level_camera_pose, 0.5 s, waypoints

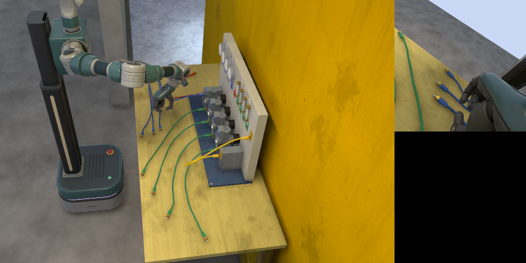R -107 1218 1445, 7 97 -22, -93 -1 -36, 7, tips 17 31 106, 18 63 108, 7 44 74, -10 40 66, -22 39 60. Base. Camera 1295, 3 68 73, 100 -5 0
R473804611507597478407499464007t500500500i500500500m500500500r500500500l500500500 B500500500

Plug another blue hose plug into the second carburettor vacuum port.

R468809609503597477401499484007t500501500i499499500l501500499 B500499500
